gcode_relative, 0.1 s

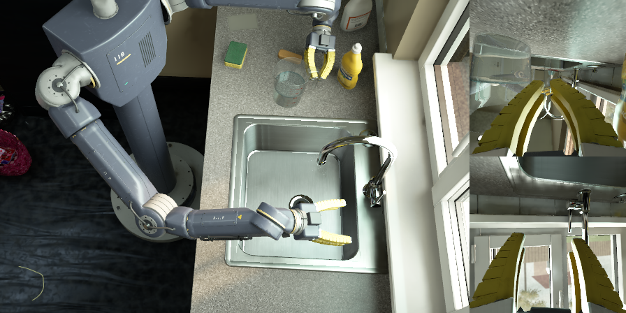R 855 3 1098, 60 66 -45, -69 72 13, 80. L 496 418 994, 50 -79 -37, 78 59 -21, 7. Camera 915 -531 2457, -28 34 -90, 78 63 -1

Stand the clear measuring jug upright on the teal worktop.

T1 G91 G1 X0.0 Y0.0 Z0.0 A0.0 B0.0 C0.0 S80.1
T2 G91 G1 X0.1 Y-0.1 Z-0.7 A0.2 B0.1 C0.0 S30.5
